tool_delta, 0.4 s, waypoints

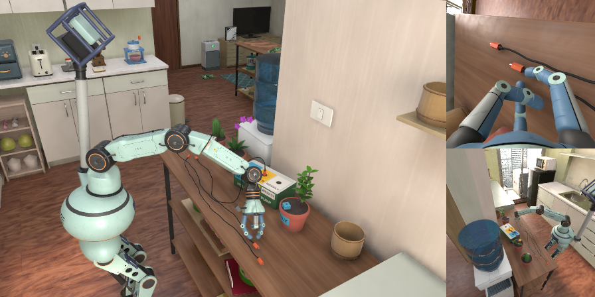R 141 981 1036, 4 79 -62, -16 61 77, 26, tips 0 28 103, 16 8 146, -15 9 147. Base. Camera 1017, 1 48 88, 100 -1 0

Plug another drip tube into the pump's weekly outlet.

R502502524500500500499t500500500i500500500m501500500 B500500500
